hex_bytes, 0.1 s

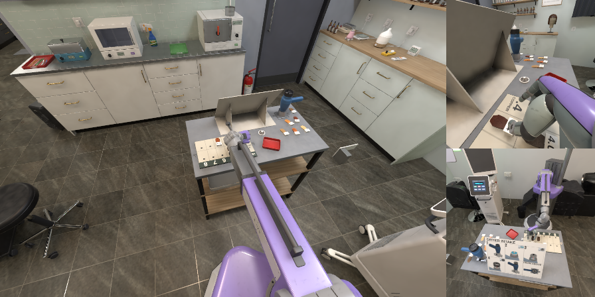R 105 744 726, -20 78 59, 95 0 32, 24, tips 15 18 123, 15 77 123, 6 36 87, -9 32 78, -19 32 70. Base. Head 20 50. Camera 818, 0 77 64, 100 0 0

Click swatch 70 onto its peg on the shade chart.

7D39267E58147FC7EBBE7800800800800800800800800800800800800800800800800800800800800
